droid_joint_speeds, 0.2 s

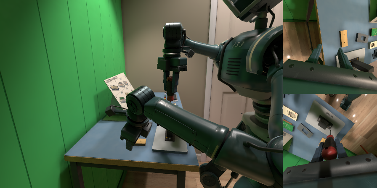R joints 106 -6 -88 84 -76 94 -137, 366 118 250, 4 -4 -100, -74 67 -5, 32. L joints 31 52 -27 103 -104 79 16, 489 255 91, 26 -45 -86, -28 -88 38, 48. Torso joints 402. Base. Camera 349 712 381, 22 -94 -25, -98 -21 -4

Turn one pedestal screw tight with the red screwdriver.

[-0.20, -0.14, -0.15, -0.28, -0.14, -0.15, -0.12, 0.76, 0.02, 0.13, -0.15, -0.29, -0.39, -0.36, -1.25, 0.56, 0.000, 0.000, 0.000, 0.00]
